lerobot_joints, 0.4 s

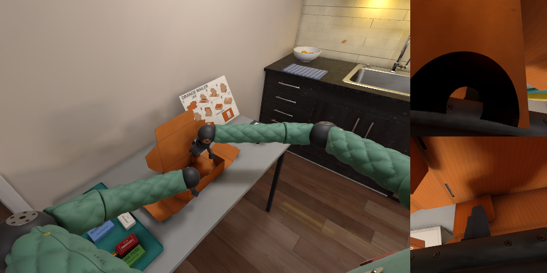R joints 72 21 -82 85 55 -70 41, 915 60 57, 40 16 -90, -42 91 -2, 0. L joints 89 45 -115 113 -148 75 -71, 805 234 39, 65 25 -72, -37 93 0, 2. Torso joints 671. Base. Camera 130 330 816, 73 -31 -61, -41 -91 -4
{"right_j1.pos": 72.1, "right_j2.pos": 21.3, "right_j3.pos": -82.3, "right_j4.pos": 85.4, "right_j5.pos": 55.4, "right_j6.pos": -70.2, "right_j7.pos": 41.1, "right_grip.pos": 0, "left_j1.pos": 89.0, "left_j2.pos": 44.8, "left_j3.pos": -114.8, "left_j4.pos": 113.2, "left_j5.pos": -147.9, "left_j6.pos": 75.3, "left_j7.pos": -71.4, "left_grip.pos": 2, "t1.pos": 670.9, "forward.pos": 0.0, "left.pos": 0.0, "turn_left.pos": 0.0}

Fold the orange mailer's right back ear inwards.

{"right_j1.pos": 74.0, "right_j2.pos": 25.9, "right_j3.pos": -78.1, "right_j4.pos": 86.4, "right_j5.pos": 69.4, "right_j6.pos": -78.5, "right_j7.pos": 36.2, "right_grip.pos": 0, "left_j1.pos": 88.6, "left_j2.pos": 44.5, "left_j3.pos": -115.0, "left_j4.pos": 112.7, "left_j5.pos": -148.0, "left_j6.pos": 75.4, "left_j7.pos": -71.1, "left_grip.pos": 0, "t1.pos": 670.1, "forward.pos": 0.0, "left.pos": 0.1, "turn_left.pos": 0.0}
